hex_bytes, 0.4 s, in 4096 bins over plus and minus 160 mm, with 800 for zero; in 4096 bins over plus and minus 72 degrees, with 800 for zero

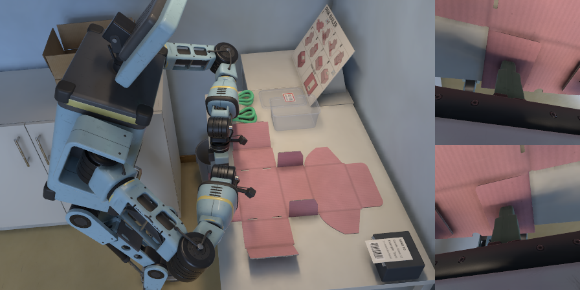R -31 1153 896, 0 99 15, 7 15 -99, 0. L -41 1153 1059, 2 99 -15, 8 -15 -99, 0. Base. Camera 1172, -4 69 73, 100 5 0

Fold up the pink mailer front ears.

8038145487427FC801FF580580755D8B280180DFF5800800800
